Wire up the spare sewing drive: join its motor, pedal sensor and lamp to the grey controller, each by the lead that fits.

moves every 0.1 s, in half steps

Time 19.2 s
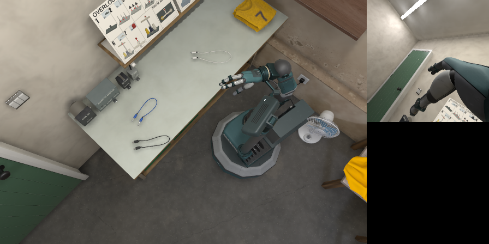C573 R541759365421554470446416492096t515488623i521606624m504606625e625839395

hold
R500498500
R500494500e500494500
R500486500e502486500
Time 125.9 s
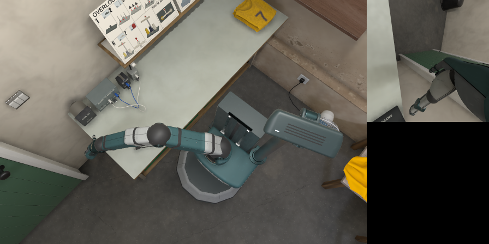C573 R361869332455564562455544422071t516488623i516605624m507543574e468771320

R504500502496504502500t499513501i499488501
R510498505492512503500t500516501
R519498507483522507500t500512501i500489500
R529496510475534510500t500507500i500490499
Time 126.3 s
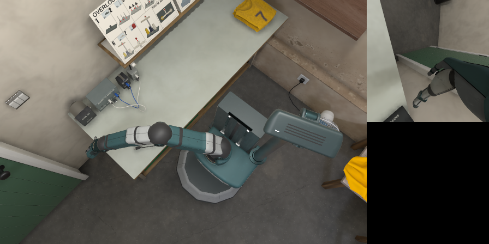C573 R364869334460569561444534425049t515503627i515590625m507543574e469769321

R539496515465544513500i500488500
R545494519459550517500t500501498i500488500
R549496520454552519500t500508499i500487500
R550496522452552518500t500511500i500488500
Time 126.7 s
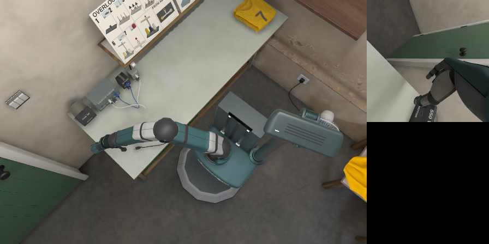C573 R375868337472582549416503446036t515508625i515575625m507543574e475762323

R550496524452552518500t500511500i500495500
R550496524450550520500t500511500i500496500
R552500524450550522500t500510500
R554504524450548522500t500499500i500497500
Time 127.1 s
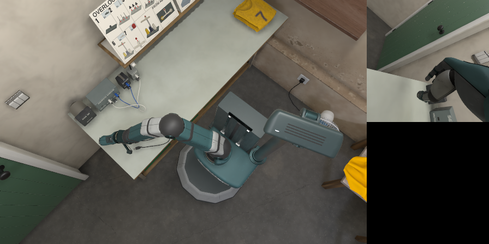C573 R386868341472592526404475486021t515521625i515570625m507543574e482757326

R554510526450548522500t500506499i501490498m500500498
R554514526448546524500t500501500i500499500m499500500
R556522526448546526500t501511498i501493498m500500499
R556528524448544528500t500499500i500504501m500500501
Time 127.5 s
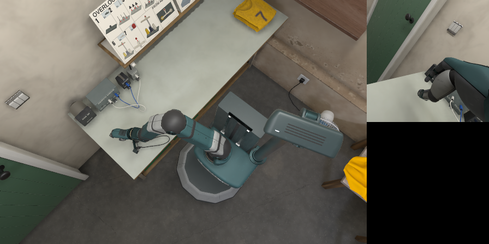C573 R398872345459591501414461532013t516526624i516564624m506543574e484756329

R556530524448542528500t500501500i500504501
R556532524446540530500i499505501
R558534522445538532500
R558534522447536532500
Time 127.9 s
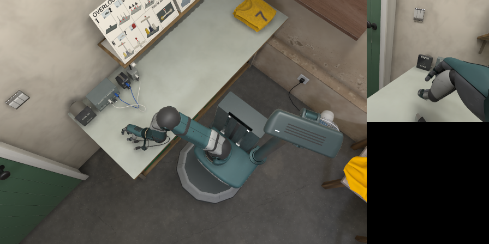C573 R410878349436575482439465571017t516525624i515568625m507543574e478762335

R553532520452532530500
R545528517456526527500
R535522513466520522500
R523516510479512514500
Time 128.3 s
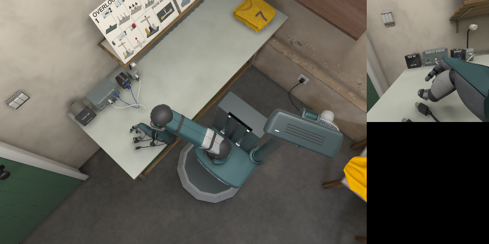C573 R419882352420555475458479588017t516525624i515568625m507543574e470773342

R512510505489506507500
R504504502496502504500
hold
hold
